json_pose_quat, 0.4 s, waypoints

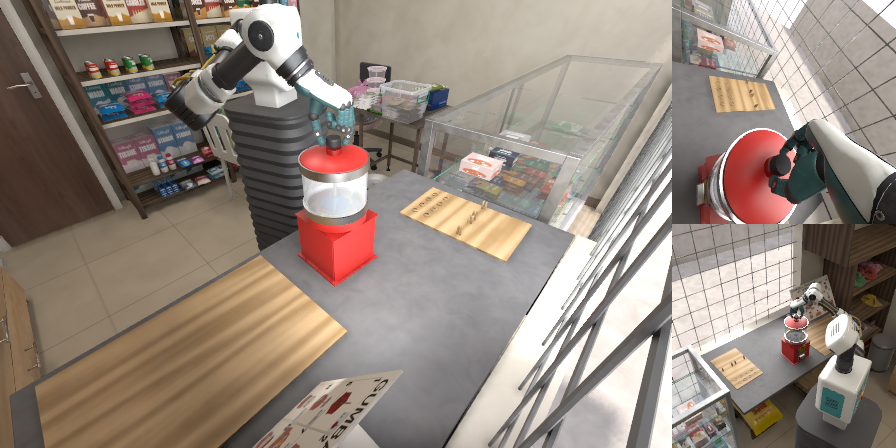R 463 -471 336, 2 -2 -100, 92 40 1, 21, tips 16 21 124, 16 69 126, 7 45 70, -10 42 62, -22 41 56. Base. Camera 744 -1013 584, -37 70 -61, 89 45 -3
{"arm": {"position": [0.463, -0.471, 0.336], "rotation": [0.014, 0.547, 0.837, -0.004], "gripper": 0.021, "thumb": [0.016, 0.021, 0.124], "index": [0.016, 0.069, 0.126], "middle": [0.007, 0.045, 0.070], "ring": [-0.010, 0.042, 0.062], "little": [-0.022, 0.041, 0.056]}, "base": [0.000, 0.000, 0.000]}

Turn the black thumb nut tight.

{"arm": {"position": [0.463, -0.472, 0.336], "gripper": 0.005, "thumb": [0.000, 0.033, 0.124], "index": [0.031, 0.058, 0.125], "middle": [0.007, 0.045, 0.069]}}
